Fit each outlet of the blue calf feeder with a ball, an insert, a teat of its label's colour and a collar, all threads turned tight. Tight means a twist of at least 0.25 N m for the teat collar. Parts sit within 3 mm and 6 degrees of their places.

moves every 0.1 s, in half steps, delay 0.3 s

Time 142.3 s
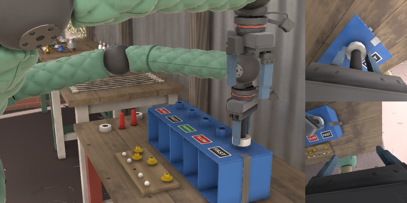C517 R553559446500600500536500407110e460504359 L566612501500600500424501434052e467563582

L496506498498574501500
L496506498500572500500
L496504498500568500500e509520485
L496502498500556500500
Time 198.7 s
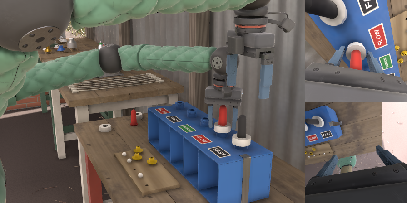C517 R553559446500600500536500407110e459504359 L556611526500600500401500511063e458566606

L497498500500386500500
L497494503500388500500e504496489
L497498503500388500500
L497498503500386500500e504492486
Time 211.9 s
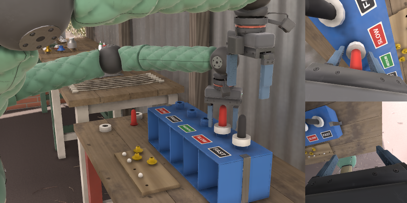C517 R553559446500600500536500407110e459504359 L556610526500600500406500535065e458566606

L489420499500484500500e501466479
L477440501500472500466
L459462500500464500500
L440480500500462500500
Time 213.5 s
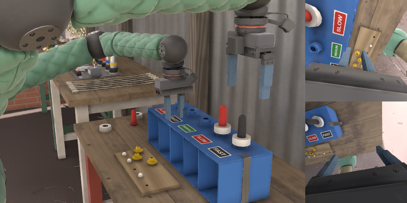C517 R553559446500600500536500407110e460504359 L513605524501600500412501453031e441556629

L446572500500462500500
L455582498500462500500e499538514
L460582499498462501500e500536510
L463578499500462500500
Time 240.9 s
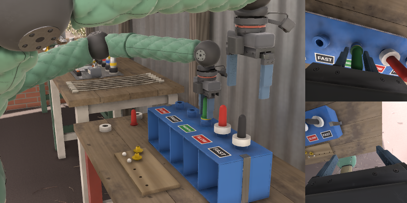C517 R553559446500600500536500407110e460504359 L547610550500600500537500407042e444556625

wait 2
L496484501500500500530
L496466501
L497438500
L497418503e503470482
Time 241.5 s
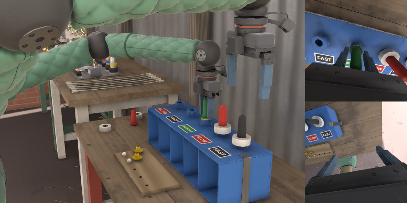C517 R553559446500600500536500407110e459504359 L547610550500600500537500407042e444555625

L489416509e497464487
L478430518
L459452536
L440468554
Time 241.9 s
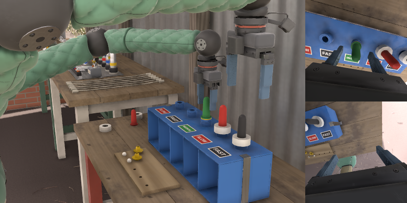C517 R553559446500600500536500407110e459504359 L547597550500600500537500407072e442548624

L428484564
L425498566e445510563
L425516566e442514562
L422530569e438524566
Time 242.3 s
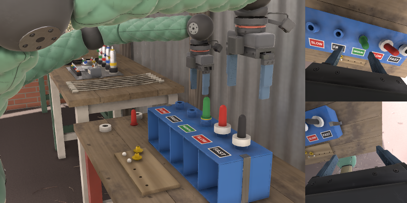C517 R553559446500600500536500407110e460504359 L537588559500600500537500407072e432546634

L422540569e437532565
L420542570e432534563
L420540570e430534560
L422538569e427532557
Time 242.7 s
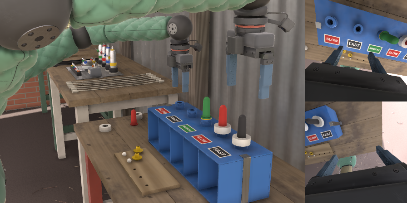C517 R553559446500600500536500407110e460504359 L522592572500600500537500407072e417549649

L420538570
L419540571
L422540569
L423540568e420534542
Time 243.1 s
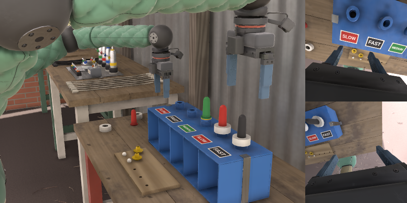C517 R553559446500600500536500407110e460504358 L505601587500600500537500407072e399555662

L420542570e414534539
L423542568e417536534
L423552568e413538532
L430554562
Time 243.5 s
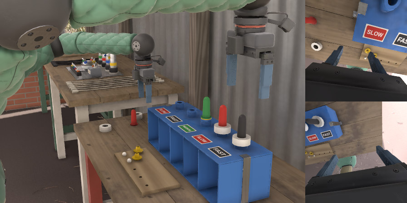C517 R553559446500600500536500407110e460504359 L489610602500600500537500407072e380562672

L430558562
L428560564
L428558561
L427558562
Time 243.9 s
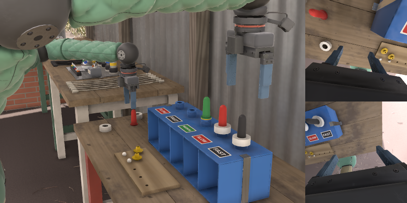C517 R553558446500600500536500407110e460504359 L473622616500600500537500407072e360571678

L431556561e420530506
L434552559e424526502
L439548552e429526501
L450540540e448522499
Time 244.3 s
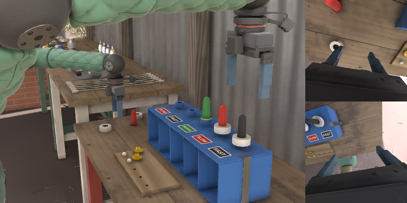C517 R553558446500600500536500407110e460504359 L458635629500600500537500407072e340578680

L467530527e470510498
L484520513
L497506503
hold
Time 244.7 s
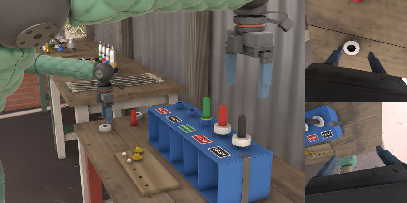C517 R553558446500600500536500407110e460504359 L447645639500600500537500407072e327583680

hold
hold
hold
hold
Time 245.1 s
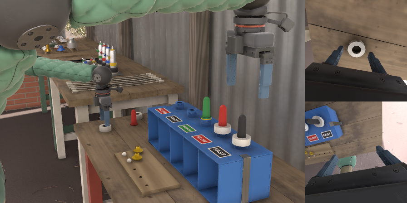C517 R553558446500600500536500407110e460505359 L446647640500600500537500407072e326583680

L500496497
L501496494
hold
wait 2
L499506498
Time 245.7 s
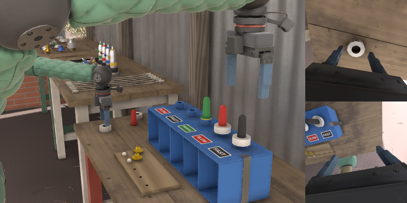C517 R553558446500600500536500407110e460505359 L446647640500600500537500407072e326583680

L499514498500498500500
L499522498
L500524500500498500500
L499520498
L499512498
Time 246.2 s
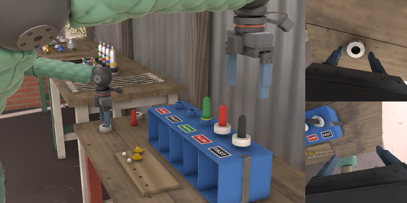C517 R553558446500600500536500407110e460505359 L446649640500600500538500407072e327584680

hold
hold
L499496498502500499460
L499496498502500499460
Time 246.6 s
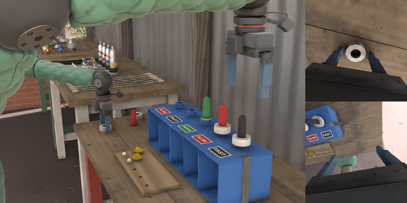C517 R553558446500600500536500407110e460505359 L446654640500600500538500408072e327585680

L499496498500500500460
L499496498500500500460
L499496498500500500490
L499496498500500500490
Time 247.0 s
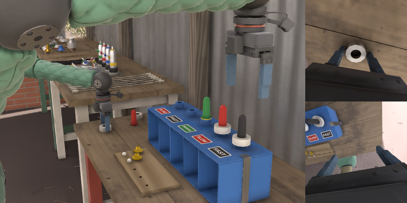C517 R553558446500600500536500407110e460505359 L446654640500600500538500408053e327585680

L499498498500500500490
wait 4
L499484498500488500500
L500468497500476500500
L511452486500472500500
L527444473500472500500
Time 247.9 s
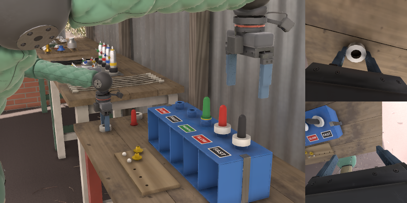C517 R553559446500600500536500407110e460505359 L446653640500600500541500409052e327585680

L544436456500472500500
L556432449500474500500e585466500
L563428441500472500500
L563428441500472500500
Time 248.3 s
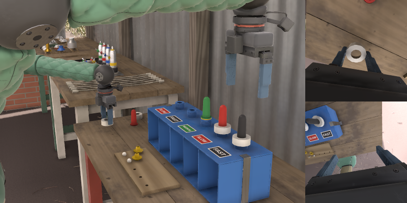C517 R553558446500600500536500407110e460505359 L451642635500600500559500419052e333582680

L562428439500474500500
L560430441500474500500e594460485
L563430441500472497500e593458481
L563430441500472497500e592458477
